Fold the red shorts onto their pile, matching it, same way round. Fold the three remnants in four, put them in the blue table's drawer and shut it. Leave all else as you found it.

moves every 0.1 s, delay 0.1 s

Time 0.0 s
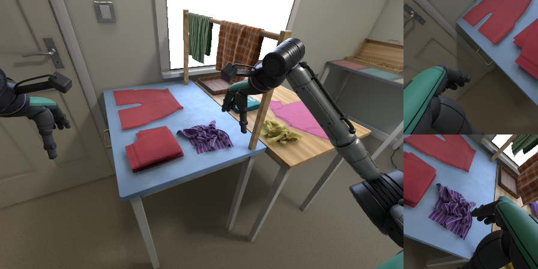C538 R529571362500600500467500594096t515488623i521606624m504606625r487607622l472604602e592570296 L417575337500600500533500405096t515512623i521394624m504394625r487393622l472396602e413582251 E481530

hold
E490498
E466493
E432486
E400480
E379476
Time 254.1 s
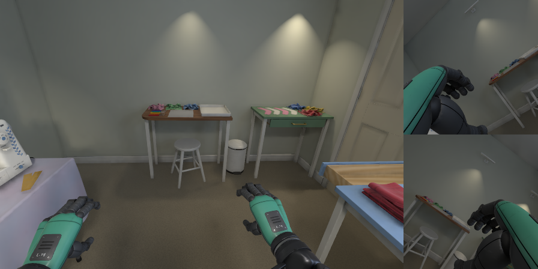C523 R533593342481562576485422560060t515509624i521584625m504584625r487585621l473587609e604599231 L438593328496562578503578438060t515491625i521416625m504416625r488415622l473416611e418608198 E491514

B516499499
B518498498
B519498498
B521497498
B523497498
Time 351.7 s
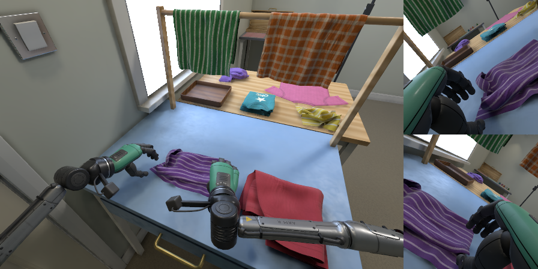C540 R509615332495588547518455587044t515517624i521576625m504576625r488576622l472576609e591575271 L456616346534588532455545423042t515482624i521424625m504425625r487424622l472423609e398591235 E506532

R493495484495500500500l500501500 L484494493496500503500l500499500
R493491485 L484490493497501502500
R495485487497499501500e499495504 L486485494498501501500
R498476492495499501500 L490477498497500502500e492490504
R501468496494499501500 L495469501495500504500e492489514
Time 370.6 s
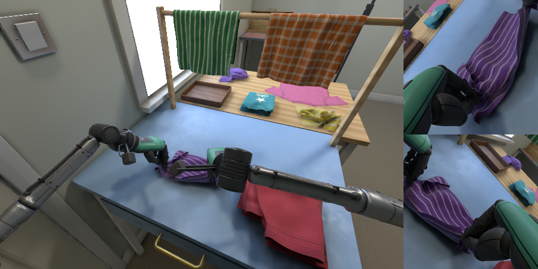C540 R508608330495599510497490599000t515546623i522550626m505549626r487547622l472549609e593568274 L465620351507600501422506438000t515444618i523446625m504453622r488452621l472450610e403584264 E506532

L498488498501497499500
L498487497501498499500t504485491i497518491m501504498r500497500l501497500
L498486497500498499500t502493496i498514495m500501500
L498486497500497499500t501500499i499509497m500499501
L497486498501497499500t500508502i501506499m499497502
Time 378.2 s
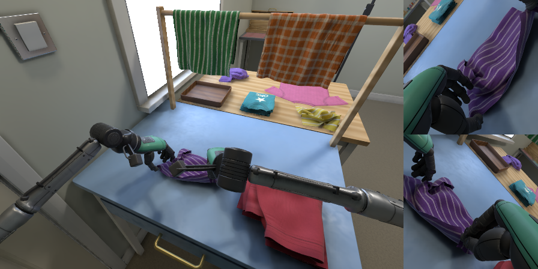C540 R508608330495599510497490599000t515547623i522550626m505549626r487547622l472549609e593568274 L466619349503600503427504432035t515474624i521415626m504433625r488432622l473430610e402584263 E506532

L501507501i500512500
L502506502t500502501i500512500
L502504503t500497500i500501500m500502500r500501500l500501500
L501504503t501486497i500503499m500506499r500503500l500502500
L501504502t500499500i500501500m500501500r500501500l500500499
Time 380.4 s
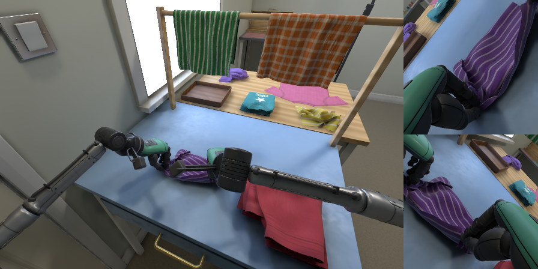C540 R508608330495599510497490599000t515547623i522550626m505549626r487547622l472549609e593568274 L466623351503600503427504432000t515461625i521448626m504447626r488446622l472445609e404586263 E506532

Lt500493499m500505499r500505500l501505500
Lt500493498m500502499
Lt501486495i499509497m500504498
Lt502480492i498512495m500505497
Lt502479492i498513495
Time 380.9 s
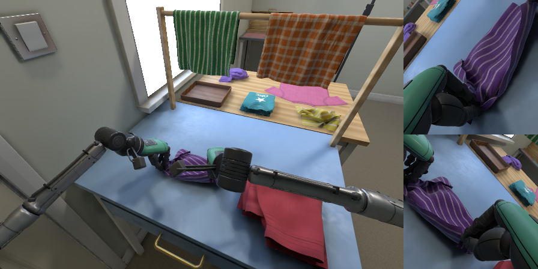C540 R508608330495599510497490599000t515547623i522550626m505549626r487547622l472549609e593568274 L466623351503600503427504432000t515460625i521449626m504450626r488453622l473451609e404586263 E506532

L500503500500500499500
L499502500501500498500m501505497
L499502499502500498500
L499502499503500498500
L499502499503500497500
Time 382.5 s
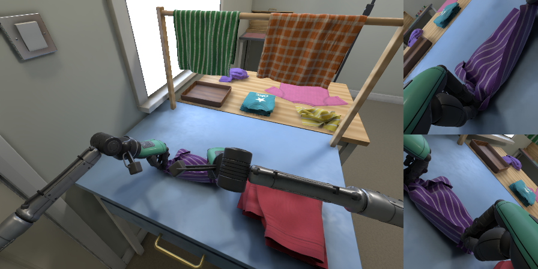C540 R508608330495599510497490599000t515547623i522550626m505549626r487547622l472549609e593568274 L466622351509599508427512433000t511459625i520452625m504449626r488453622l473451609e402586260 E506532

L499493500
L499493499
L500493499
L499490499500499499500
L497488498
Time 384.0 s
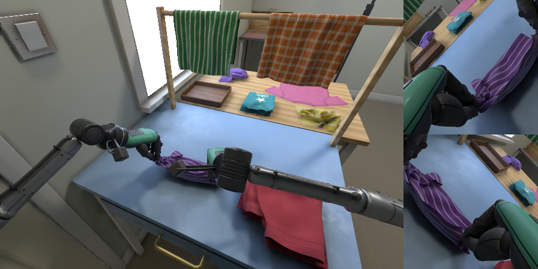C540 R508608330495599510497490599000t515547623i522550626m505549626r487547622l472549609e593568274 L464608348514599508432515429000t511459625i520452625m504449626r488453622l473451609e397583258 E506532

R500498500 L500498500
R502490500502500500500 L499490500500499499500
R503481501504501501500 L499481500501498498500
R504476501505501501500 L499477500502498497500
R505476501505501501500 L498476500502497497500
R505476501505501501500 L498476500502497497500
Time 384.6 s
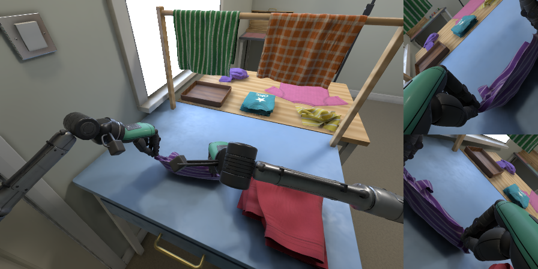C540 R509601331494599515498485599000t515547623i522550626m505549626r487547622l472549609e594567274 L463601348517598509434518427000t511459625i520452625m504449626r488453622l473451609e396581259 E506532

R504476501505501501500 L498477500502498497500
R504477501505502501500e504491502 L498477500502498497500
R504476502505502501500e504490502 L498477501501497497500
R503473502504501501500e502490503 L499473502502497497500
R503471501503501500500e500489505 L500470502503497498500
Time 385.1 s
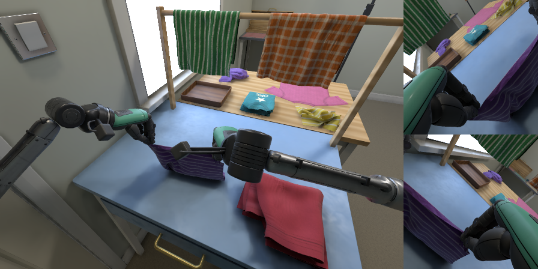C540 R511588332492597524501476597000t515547623i522550626m505549627r487547622l472549609e596563275 L463588349522597513439524425000t511459625i520452625m504449626r488453622l473451609e395579259 E506532

R502469501503501500500e499488506 L499469502503497498500
R502468502503501500500 L499469502502497498500
R502469502503501500500 L499468502502497498500
R502469502503502499500 L500468502503498498500
R502469501503502499500 L500468502503498498500
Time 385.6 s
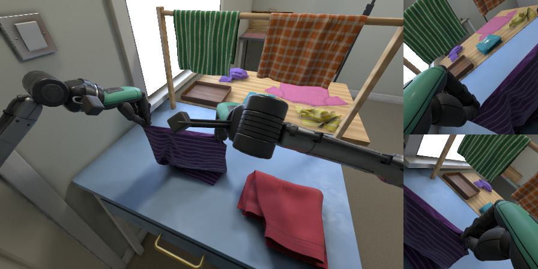C540 R512571334492595530503470595000t515547623i522550626m505549627r487547622l472549609e596557277 L463572350525595519444530423000t511459625i520452625m504449626r488453622l473451609e395576263 E506532

R501469501504501500500 L499469502503497498500
R501470498504501500500e498485505 L498470499503498498500
R500471495504501500500 L497471496503499498500
R499471493504500500500 L496471494504499498500
R499472493504500500500 L496471494504500498500
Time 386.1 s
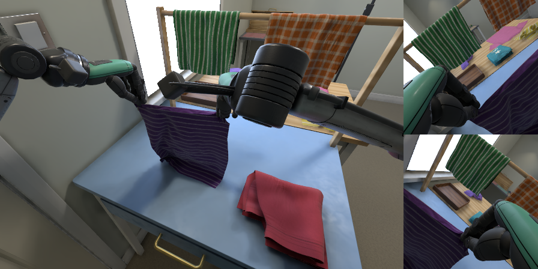C540 R512555333493593537505463593000t515547623i522550626m505549627r487547622l472549609e594550281 L463555350528593525448537423000t511459625i520452625m504449626r488453622l473451609e395572268 E506532

R499472494504501499500 L496471494503500498500
R500473494504501499500 L497473495503500498500
R500483496 L498483497502500498500
R501495499501500500500
R501500500
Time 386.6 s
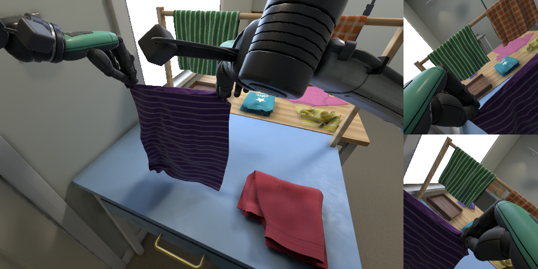C540 R512541331494590543505457590000t515547623i522550626m505549627r487547622l472549609e591544283 L462541348531590531450543425000t511459625i520452625m504449626r488453622l473451609e394568270 E506532

hold
R501500500
hold
hold
hold
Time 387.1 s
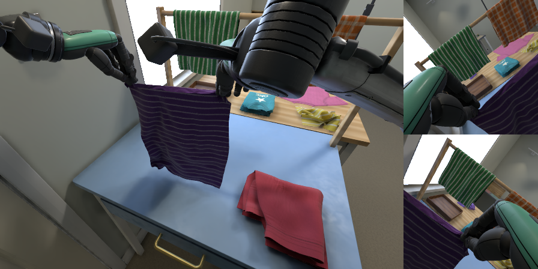C540 R512541331493590544505457590000t515547623i522550626m505549627r487547622l472549609e591544283 L462541347532590531451543425000t511459625i520452625m504449626r488453622l473451609e394568270 E506532

hold
hold
hold
hold
hold
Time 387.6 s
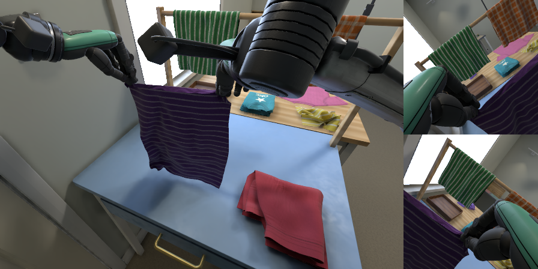C540 R512541331493590544505457590000t515547623i522550626m505549627r487547622l472549609e591544283 L462541347532590531451543425000t511459625i520452625m504449626r488453622l473451609e394568270 E506532

hold
hold
hold
hold
hold
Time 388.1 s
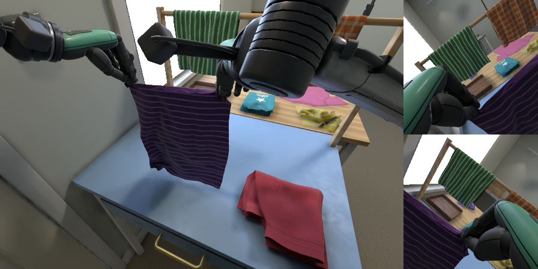C540 R512541331493590544505457590000t515547623i522550626m505549627r487547622l472549609e591544283 L462541347532590531451543425000t511459625i520452625m504449626r488453622l473451609e394568270 E506532

hold
hold
hold
hold
hold
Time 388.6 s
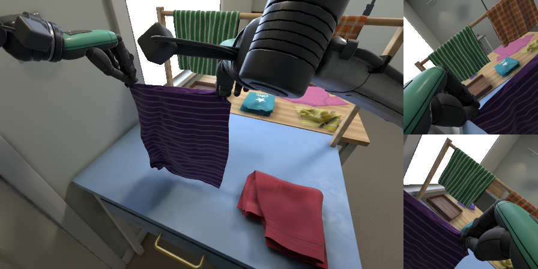C540 R512541331493590544505457590000t515547623i522550626m505549627r487547622l472549609e591544283 L462541347532590531451543425000t511459625i520452625m504449626r488453622l473451609e394568270 E506532

hold
hold
hold
Le505506502
Le516515507
Le525521511
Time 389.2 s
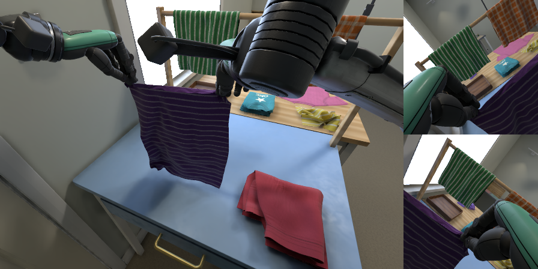C540 R512541331493590544505457590000t515547623i522550626m505549627r487547622l472549609e591544283 L462541347532590531450544425000t511459625i520452625m504449626r488453622l473451609e395569271 E506532

Le529522512
Le531520512
L498501500e533518512
L498501500e535516512
Le535513511
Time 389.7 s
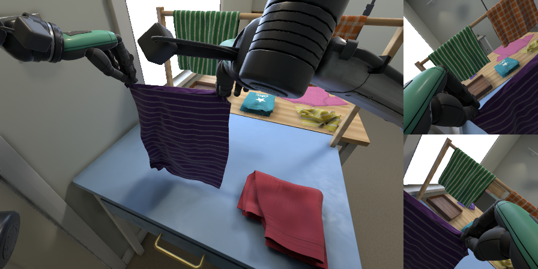C540 R512541331493590544505457590000t515547623i522550626m505549627r487547622l472549609e591544283 L461541347532590531451544425000t511459625i520452625m504449626r488453622l473451609e410579277 E506532

Le525508507
hold
hold
Rt501495502i499501500m499503500r500504500l500504500
hold
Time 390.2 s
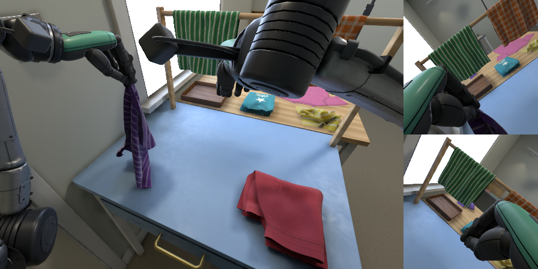C540 R512541331494590543505457590000t514548622i522550625m505547626r487547622l472549609e591544283 L461541348532590531450544425000t511459625i520452625m504449626r488453622l473451609e420583280 E506532

Rt501498501i498498499m499502499r500503500l500503500
Rt502512495i498489496m500498498
Rt502514493i499488495m500497498
Rt501509496i499490497m500499499
R499500497500501500500t501501499i500495498m500501500 L499500497500499500500
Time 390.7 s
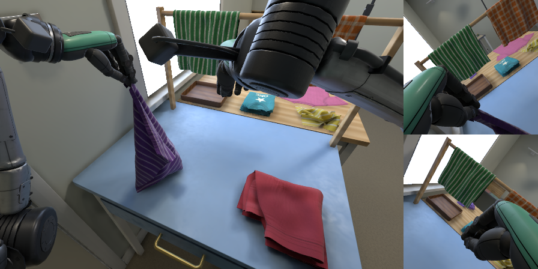C540 R512541331494590543505457590000t514548623i522553626m504549625r487551622l473553609e591544283 L461541348532590531450543425000t511459625i520452625m504449626r488453622l473451609e420583280 E506532

R497501492500502500500t500496500i499498499 L498500492
R496501488500502500500m500502501 L497501488500498501500
R495500487501502500500t500498500m499502501e495495503 L496501487500498501500
R497503492t500501499 L497503492500498500500
R499508498i501501500 L500508498
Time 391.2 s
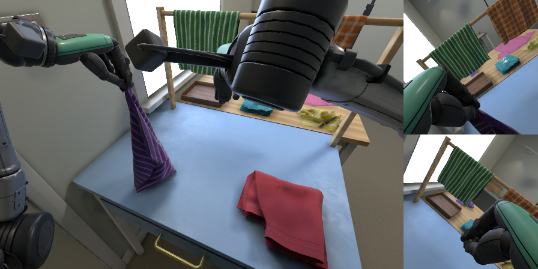C540 R510542327495590544508456590000t513543623i522549625m503551626r487551622l473553609e589543284 L460542343530590532452543424000t511459625i520452625m504449626r488453622l473451609e419584278 E506532

R501512502t501502499m500499499 L502511502
R502512504 L502512504
R503512507499500500500 L502512507499500501500
R503511511497500500500i500502501 L503512511
R505511514497500500500m501499500 L505511514498501502500
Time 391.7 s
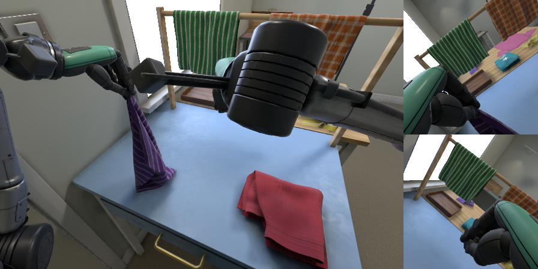C540 R510547327495590544508456590000t513542622i522549625m503551625r487551622l473553609e591546283 L460547344530590532453543423000t511459625i520452625m504449626r488453622l473451609e419588274 E506532

R505512515497500500500 L505511516497501502500
R505512516497500501500 L505511516498500502500
R505511515497500501500 L505512515498500501500
R506512516497499500500 L506512516497500501500
R507514519496499500500m500498499 L507514518497500502500
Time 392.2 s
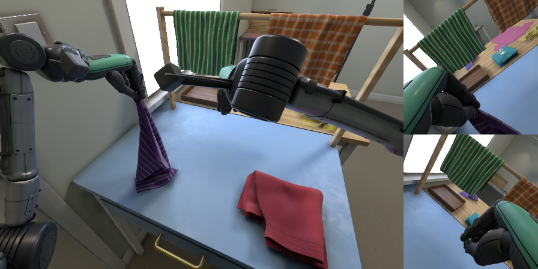C540 R513554335495592539508462592000t513543622i522550626m504551626r487551622l473553609e593549281 L463554352527592528451538422000t511459625i520452625m504449626r488453622l473451609e421587276 E506532

R507516520496500500500t501502500e504503497 L507516520497500503500
R506516521496500500500e503502498 L507516521497500502500
R506516521496500501500e502503498 L507515520497500502500
R507516520496500501500i500499500 L507515520497500502500
R507515520496499500500t501502499 L507515521497500502500
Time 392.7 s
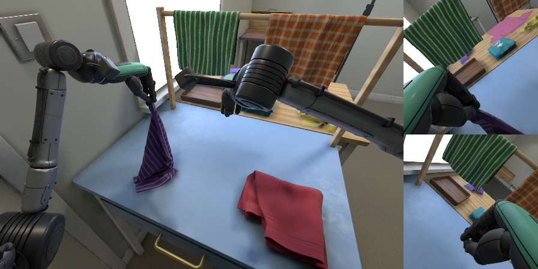C540 R517563346494595530508470595000t513543623i522551626m503550625r487551622l473553609e594551280 L467563363523595521449530420000t511459625i520452625m504449626r488453622l473451609e423585280 E506532

R507515521496499500500 L507516520497500503500
R506515519497500500500 L506515519497500503500
R506514516497500500500t501502500i499499500 L505514517497500502500
R505513515497500501500t501503500 L505514515498500501500
R505513515497500501500 L505513514498500501500
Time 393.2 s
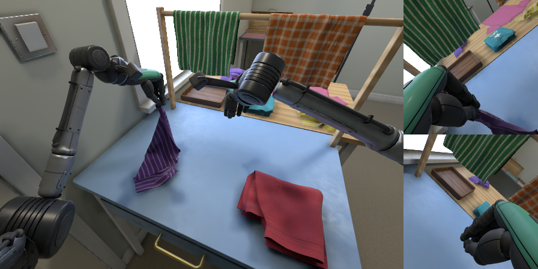C540 R520572357494597523507477597000t513543622i523551626m503550625r487551622l473553609e593554280 L470572374519597514447522418000t511459625i520452625m504449626r488453622l473451609e427581285 E506532

R505513515497500500500 L506513514498500502500
R505513515497500500500 L506513515498500502500
R505514515497499500500 L505514515497500502500
R505514515498499500500 L505513515498500502500
R504510511498500500500 L504509511499500501500
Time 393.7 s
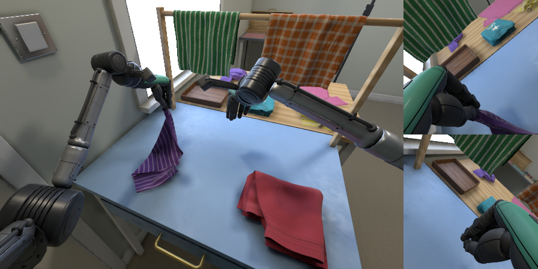C540 R523579365493598517506484598000t513543623i522551626m503550625r487551622l473553609e591555281 L473580382516598509446516417000t511459625i520452625m504449626r488453622l473451609e431577289 E506532

L501504504
hold
Rt501502499 L500499499
hold
R500500500
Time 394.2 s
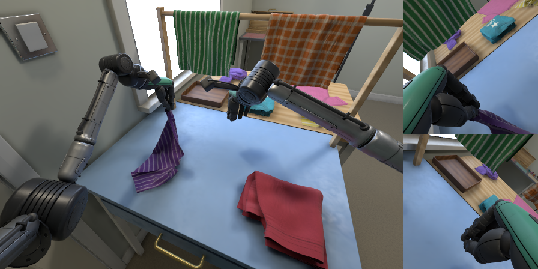C540 R524582368493599515506485599000t513543623i522551626m503550625r487551622l473553609e590556282 L474582385515599508446515417000t511459625i520452625m504449626r488453622l473451609e433576290 E506532

R499500500500500501500m500499500r500501500l500501500 L500497499
R497498497501502504500t501494501i501507502m500507501r500508501l499507501 L502486496
R496495494501503507500t501481501i502521503m500519502r500518501l498515501 L504476494501500499500
R496494492501503509500t501473501i501525501m499524500r500520500l500520501e507502496 L505471492502501498500
R496495492500503509500i500521499m501519499l500516500 L505471492502501498500
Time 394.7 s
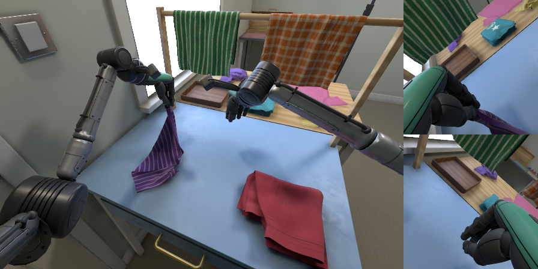C540 R523581367488598516510485598004t514537624i523557627m503557626r487558622l472559610e590557281 L475577383515598509446516417000t511459625i520452625m504449626r488453622l473451609e433575290 E506532

R496496493500503509500i498509497m501511498r500510499l501510499 L504472492502500498500
R495496493501503509500t500496500i499506498r500507499l501507499 L504471492502500498500
R495495493501503508500i499502499r500505500 L504472492
R495495493500503508500 L505472492501500499500
R495496493500503509500t501501500 L505471492502500498500
